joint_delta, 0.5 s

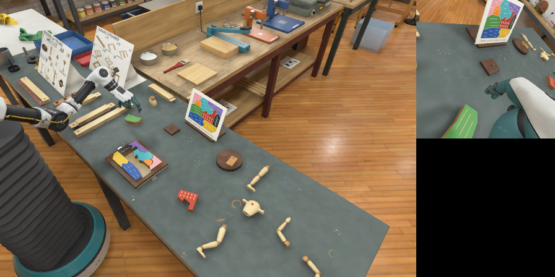R joints 37 1 67 -36 -96 76, 555 -345 980, 0 0 -100, 13 -99 0, 96, tips 15 -12 123, 24 106 124, 6 106 125, -10 40 66, -21 39 60. Torso joints 453. Base. Camera -321 -1191 1887, 65 28 -71, 40 -92 0

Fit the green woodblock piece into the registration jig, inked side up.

R482499402497595569498t500509501i500495501m500495500l499500500 B500500500
